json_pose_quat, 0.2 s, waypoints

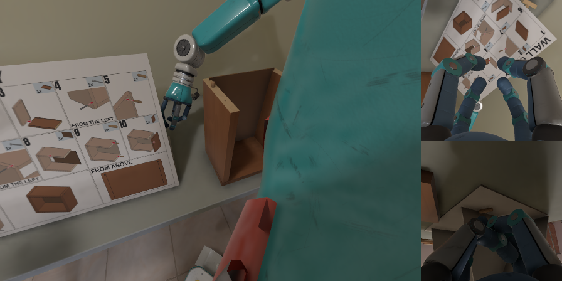R 411 -329 50, 2 55 -83, -69 61 39, 0, tips 0 24 83, -12 0 99, 0 14 123, -13 0 123. L 441 127 341, 38 -44 -82, 76 65 0, 23, tips 0 18 123, 18 0 123, 0 -18 123, -18 0 123. Base. Head -60 45. Camera 117 -70 353, 36 -61 -71, -86 -51 0
{"right": {"position": [0.411, -0.329, 0.050], "rotation": [0.117, -0.352, 0.891, 0.263], "gripper": 0.000, "thumb": [0.000, 0.024, 0.083], "index": [-0.012, 0.000, 0.099], "middle": [0.000, 0.014, 0.123], "ring": [-0.013, 0.000, 0.123]}, "left": {"position": [0.441, 0.127, 0.341], "rotation": [0.277, 0.399, 0.865, -0.125], "gripper": 0.023, "thumb": [0.000, 0.018, 0.123], "index": [0.018, 0.000, 0.123], "middle": [0.000, -0.018, 0.123], "ring": [-0.018, 0.000, 0.123]}, "base": [0.000, 0.000, 0.000], "head": [-1.040, 0.784]}

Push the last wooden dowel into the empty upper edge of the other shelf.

{"right": {"position": [0.415, -0.310, 0.044], "gripper": 0.001, "thumb": [0.000, 0.023, 0.084], "index": [-0.015, 0.000, 0.095]}, "left": {"middle": [0.000, -0.019, 0.123]}, "base": [0.000, 0.000, 0.001], "head": [-1.037, 0.784]}
